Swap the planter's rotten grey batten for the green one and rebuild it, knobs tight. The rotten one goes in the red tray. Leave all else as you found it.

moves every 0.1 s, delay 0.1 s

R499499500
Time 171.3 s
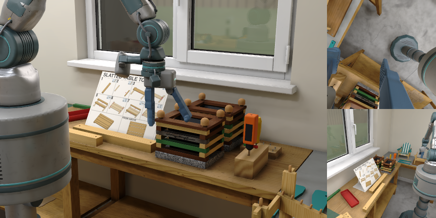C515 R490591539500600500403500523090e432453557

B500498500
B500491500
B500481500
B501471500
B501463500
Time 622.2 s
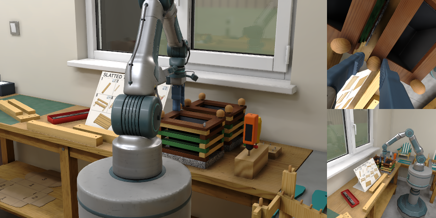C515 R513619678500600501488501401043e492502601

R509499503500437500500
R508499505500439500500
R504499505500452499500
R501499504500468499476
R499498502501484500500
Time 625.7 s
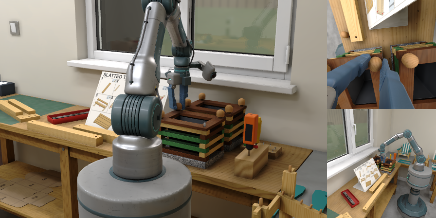C515 R517619683500600501597500526029e494505605

hold
hold
R499498499500500500500
hold
hold
R499498499500500500514
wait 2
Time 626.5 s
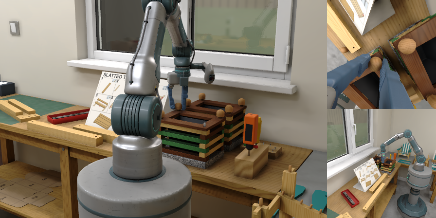C515 R517619683500600500599500513029e494505605

hold
hold
hold
R499499500500496500500
R500499503500475500500
R500499507500452501500
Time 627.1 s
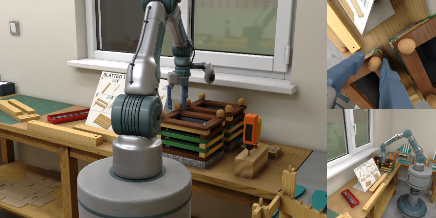C515 R517619683500600500598500518043e494505606

R497499508500439501500
R494499508501437500500
R491499505501437500500
R490499503501437500500
R489499500500436501500
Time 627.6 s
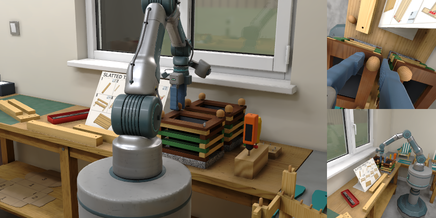C515 R514619687500600500522500598043e493506608

R489499498500436501500
R490498496500437501500
R491498494501437501500
R492499491501437501500
R494499490500437501500
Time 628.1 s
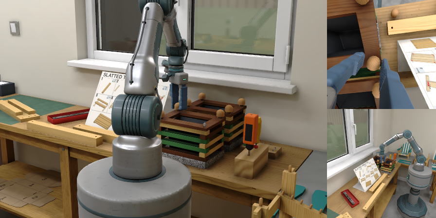C515 R510619686500600500429500570043e491505606

R496499489500437500500
R498499489500437500500
R501498488500437501500
R503498489500437501500
R506499490500437501500
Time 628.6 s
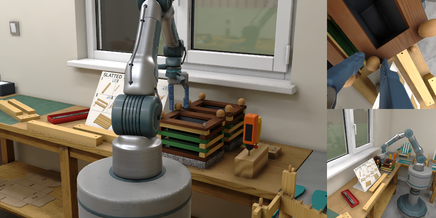C515 R509619681500600500406500467043e490502603

R507499491499436500500
R508499493499436500500
R509499495500437500500
R510499498500437500500
R511498500500437500500
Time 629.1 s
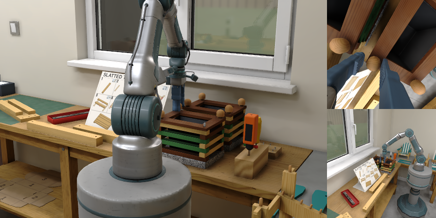C515 R513619678500600500500500400043e492502601

R509499503500437500500
R507499505500439500500
R504499506500452499500
R501499504500468499476
R499499502500484500500
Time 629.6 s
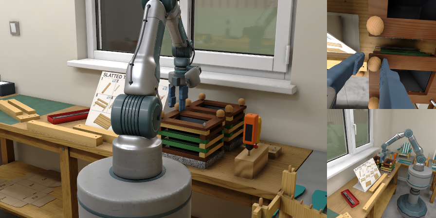C515 R516619680500600500576500435043e493503603

hold
hold
hold
hold
R499498499501504500500
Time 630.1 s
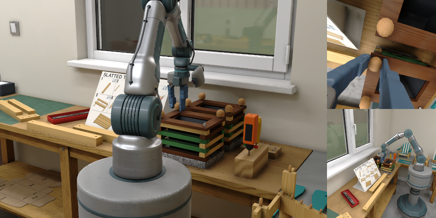C515 R516619680500600499582500443030e493504604

R497498497501524500500
R495498496500546499500
R493498496500558500500
R493498497500560500500
R492498499500560500500
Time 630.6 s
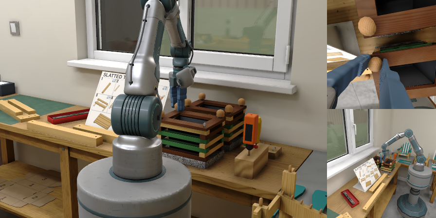C515 R514619679500600500522500402029e492503602

R492498500500560500500
R492498502500560500500
R493498503500560500500
R494498505500560500500
R495498506500560500500
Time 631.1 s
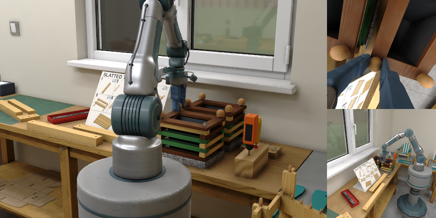C515 R511619680500600500433500426029e491503603

R497498507501560500500
R498498507501560500500
R500498507501560500500
R502498507501561500500
R503498506501561499500
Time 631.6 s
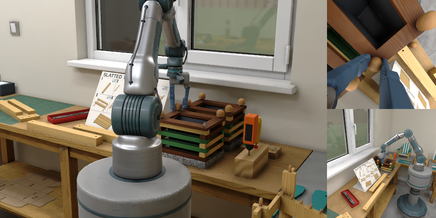C515 R510620684500600499406500533029e491504606

R505498506500560499500
R506498504500560499500
R507498503500560499500
R508498501500560499500
R508498500500561499500
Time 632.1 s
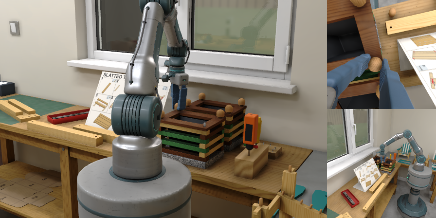C515 R512620686499600500472500596029e492506607

R508498498500562499500
R508498496500562499500
R507498494499562499500
R505498493499562500500
R505498492499561500500
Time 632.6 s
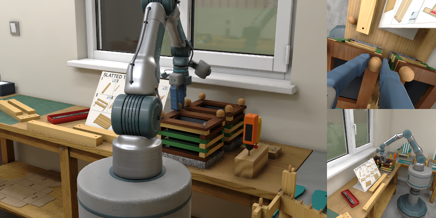C515 R516620685500600500578500563030e494506607

R504498491500557499500
R501498493499538500500
R499498497499516500500
R499498499499503500500
hold
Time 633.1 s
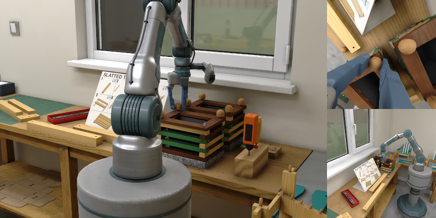C515 R517620683500600500599500514030e494505605

R499498499500500500510
R499498499500500500509
hold
R499499499
R499498499
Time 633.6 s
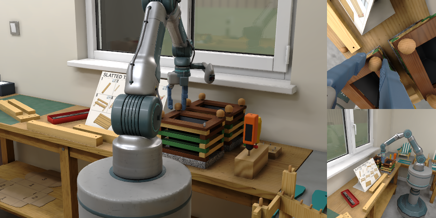C515 R517619683500600500599500513039e494505605

R500496499
R501491499
R501479499
R500468499500499500500
R494463497500492500500
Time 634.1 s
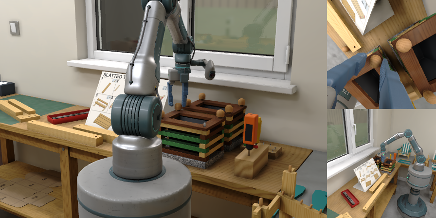C515 R517612683500600500599500514039e493503603

R487467495500482500500
R478480492500471500500
R472492490500463501503
R470498489500459501500
R470499489500458500504
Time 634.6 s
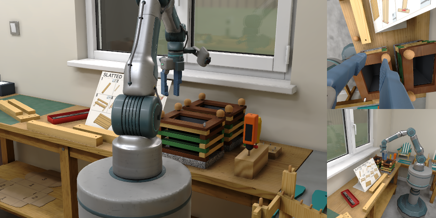C515 R507603680500600500579500561042e488498596

R470498489500458500500
R469499488500458501500
R470498489500458501500
R471499488500459501500
R470498489500459501503
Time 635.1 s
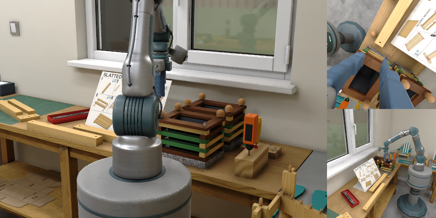C515 R491603674501600500517500599043e482495591

R470498489500459501500
R470498489500458501500
R472501489500459501500
R476515490500465501500
R481532492500473501500
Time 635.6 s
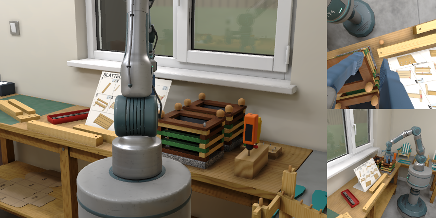C515 R477605670501600500449500586046e477493588

R485546494500480501500
R488551495500484501500
R490553494500486500500
R491553494501486500500
R490552495501486501500
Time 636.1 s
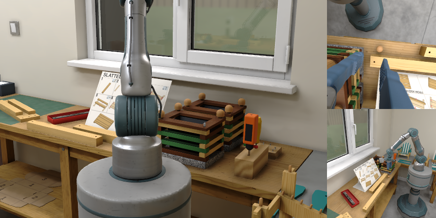C515 R470631668501600500425501566046e474500600

R491550495500487501500
R494543497500491500500
R497532497501495500500
R499516498
hold
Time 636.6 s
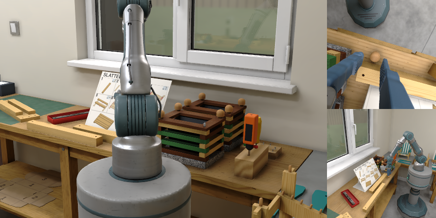C515 R467651666500600500416500555046e472508612

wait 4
R501499499
hold
hold
R501511498
R502523497500500500497
R503526496
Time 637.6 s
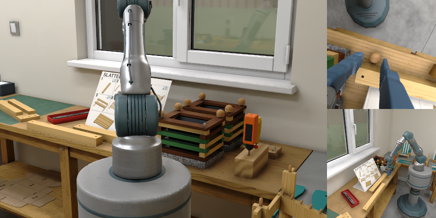C515 R468656666500600500416500555046e472511615

R503519497
R503509497
hold
hold
hold
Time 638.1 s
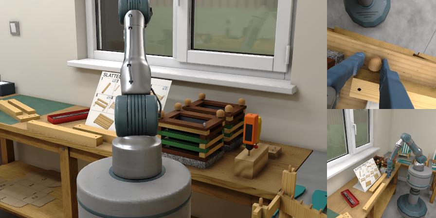C515 R469661665500600500416500555043e472514619

hold
hold
R500499499500500500475
hold
hold
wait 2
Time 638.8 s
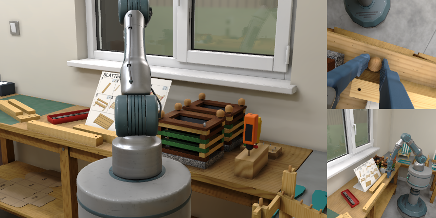C515 R468661665500600500416500555030e472514619

hold
R500493499
R500482499
R501468498500499500500
R504456497500496500500
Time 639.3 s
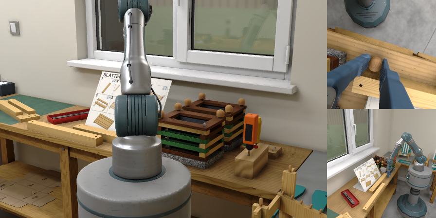C515 R468653665500600500416500554030e472510614

R505448496500494500500
R506444496499494500500
R506443496499494500500
R506443496499493500500
R506443495500493500500
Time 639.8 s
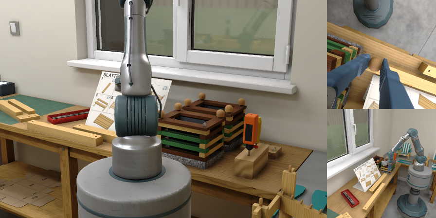C515 R471627664500600500411500545030e474497595

R507444495500492500500
R510447493500489500500
R515453489499482500500
R522465484499473500500
R530482478499464501500
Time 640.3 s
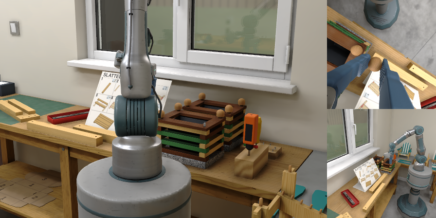C515 R477603659500600500402500519030e477490577

R535495474499458500500
R537499473500455500500
R536499473500455500500
R536499473500455500500
R536499473499455499500
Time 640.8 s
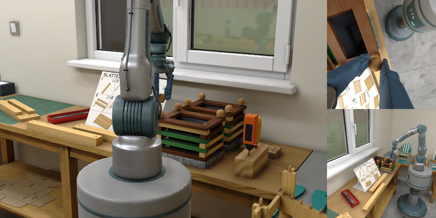C515 R497602644499600501421500439030e480487566

R537499473499454499500
R537499473500455499500
R536500473500455499500
R536499473500455499500
R536499474499455499500
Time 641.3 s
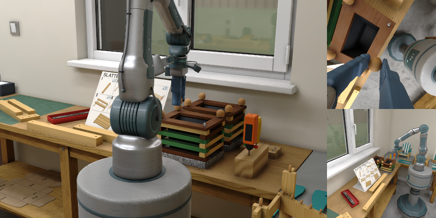C515 R513602632499600501481501402030e481486559

R536505473499455499500
R536516473500455498500
R531523477500462499500
R521526484500474499500
R511520492499486498500
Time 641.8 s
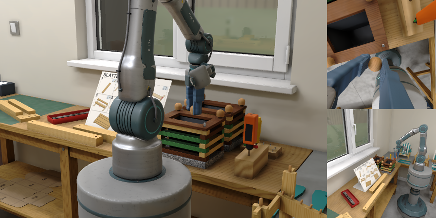C515 R529610620499600501547501412030e485487560

R503510496500494498500
R500501499500498499500
R499499499
hold
hold
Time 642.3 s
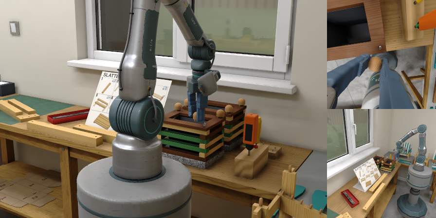C515 R530613620500600500552500414030e487487562

hold
R498499500
hold
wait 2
R508500503
R516501507
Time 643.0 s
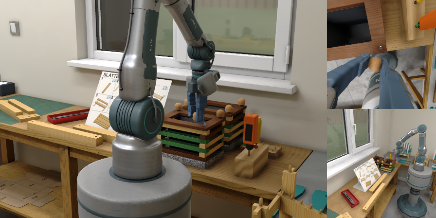C515 R530613620500600500552500414030e487487562

R519502509
R515502508
R508503504
R503503502
R500503500
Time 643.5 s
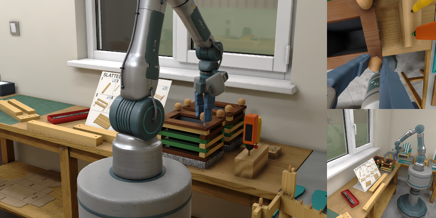C515 R538615624500600500552500414030e492489568

R500503500
R499504499
R499505499
hold
hold
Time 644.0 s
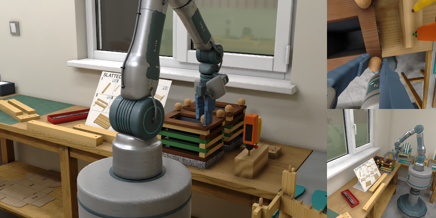C515 R538617624500600500552500414030e493489569

hold
R499501499
R499503499500501500500
R498503499500508500500
R497502498500518500500
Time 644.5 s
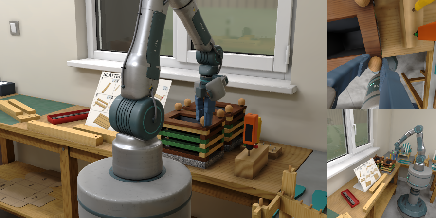C515 R538618624500600500548500412030e494489570

R495501498500535500500
R493501498500549500500
R492501499500557500500
R492501500500559500500
R493501502500559501500
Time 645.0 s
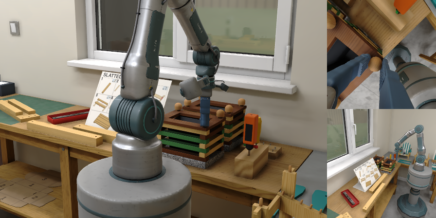C515 R535618623501600500469500405029e492489569

R493501503500559501500
R495501504500558501500
R496501505500558500500
R497501506501559500500
R499501506501559500500
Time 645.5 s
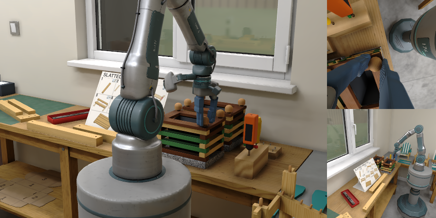C515 R532618627500600499401500488029e492489570

R500501506501559500500
R502500506501559500500
R503501505500559499500
R504501504500558499500
R506500503500558499500
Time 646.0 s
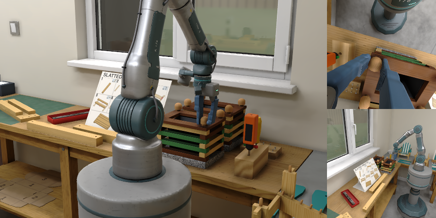C515 R533619630500600499430500572029e493490573

R506500502500559499500
R507500500500559499500
R507500499500559499500
R507500497500558499500
R507500496499558499500
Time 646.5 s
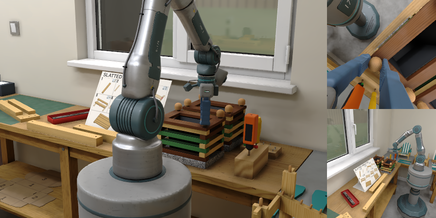C515 R537619631499600501526500597029e495491574

R506500494499558499500
R505500493499559499500
R504500492499558499500
R502500492499558499500
R501500491498558500500
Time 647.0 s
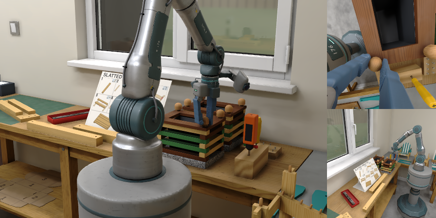C515 R540619628500600501598500518029e496490572

R499500492498555500500
R499500494499535500500
R499500497499514500500
hold
hold
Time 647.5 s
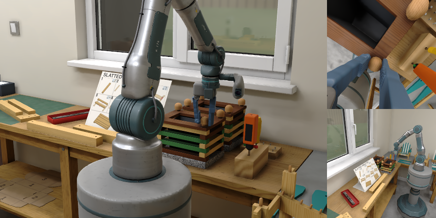C515 R539619626499600500597501475029e495490572

R499500499500500499514
hold
R499500499500499500500
hold
R499498500500495500500
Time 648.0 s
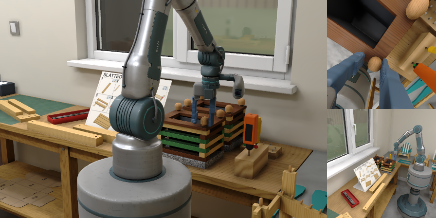C515 R540619626500600500597500476044e496490572

R501497504500475500500
R502497508500452500500
R501498510500439500500
R497498509501437500500
R493498508501437500500
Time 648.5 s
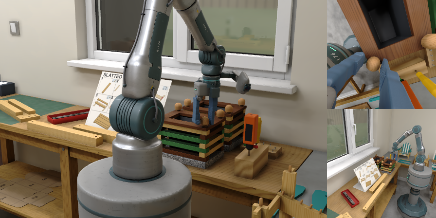C515 R540618630500600500580501560044e497491574

R491499506501437500500
R490499504501436500500
R489499502501437500500
R489498500501437501500
R489498498500437501500
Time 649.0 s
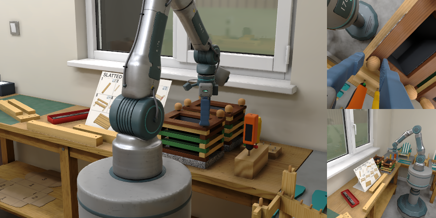C515 R535618632500600500481500598044e495491574

R490499496500437501500
R490499493501437501500
R492499491501437501500
R494499490501437500500
R496499489500437500500
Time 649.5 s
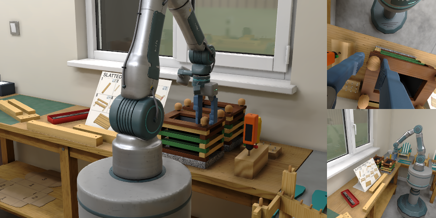C515 R531618629500600500407500537044e492489571

R498499489500436501500
R501499489499436501500
R503499489500437500500
R505499490500437500500
R507499492500437500500
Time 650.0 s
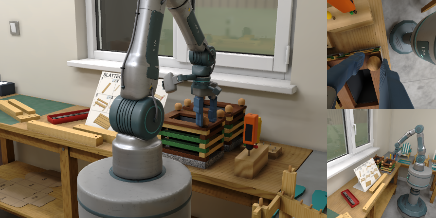C515 R532618624500600501426501432044e491489568

R509499494499437500500
R510499497500437500500
R509499499500436500500
R508499502500439500500
R505499504500452499500
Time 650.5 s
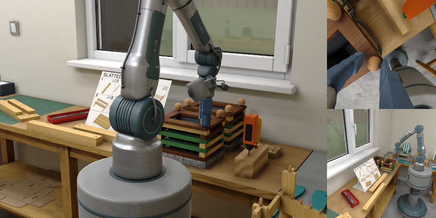C515 R537618623499600500528501404044e493489569

R503499504500468499476
R500499502500484499500
hold
hold
hold
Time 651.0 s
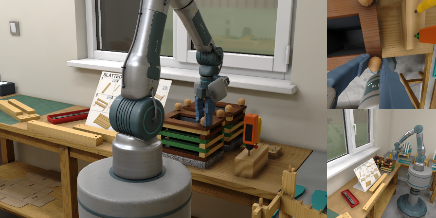C515 R538618624500600500555500417029e494490570

hold
R499498500501504500500
R496498499501524500500
R493498499500546500500
R492498499500559500500
R491498501501561500500
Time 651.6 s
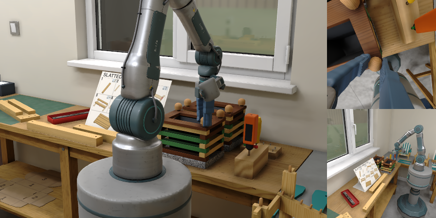C515 R536619623500600499507499400029e493489569

R492498502501561500500
R492498504501561500500
R493498505501562500500
R494498506501562500500
R496498507501561500500
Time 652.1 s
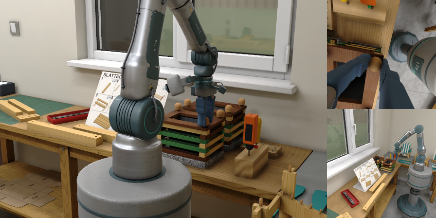C515 R533619625500600499422500437029e492489570

R497498508501561499500
R499498508501561499500
R501498508501561499500
R503498507500561499500
R504498506500561499500
